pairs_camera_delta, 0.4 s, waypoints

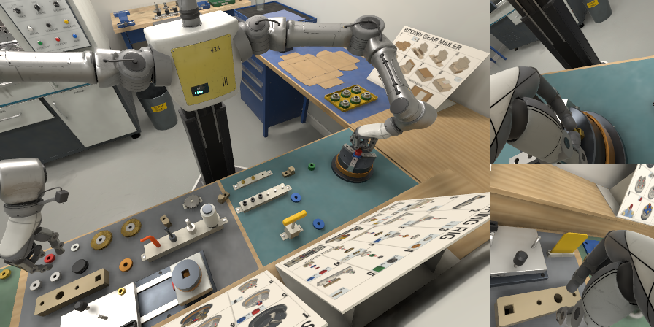R -498 244 577, 7 66 75, -28 73 -62, 10, tips 16 33 135, 17 71 136, 7 47 81, -11 43 71. L 457 -58 886, 8 65 75, 89 29 -34, 0, tips 19 -42 119, 20 -59 119, 7 -49 68, -11 -46 61. Camera 732, -6 -66 -75

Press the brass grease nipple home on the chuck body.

R: position x=+1 y=+1 z=-1 rotation rx=+0.1 ry=-0.1 rz=+0.1 grip=+1 thumb thumb_x=+0 thumb_y=+0 thumb_z=+0 index index_x=+0 index_y=+0 index_z=+0 middle middle_x=+0 middle_y=+0 middle_z=+0 ring ring_x=+0 ring_y=+0 ring_z=+0 | L: position x=+3 y=+12 z=+18 rotation rx=+0.0 ry=-0.3 rz=+0.6 thumb thumb_x=+1 thumb_y=-7 thumb_z=+1 index index_x=+1 index_y=+6 index_z=+1 middle middle_x=+0 middle_y=+0 middle_z=+0 ring ring_x=+0 ring_y=+0 ring_z=+0
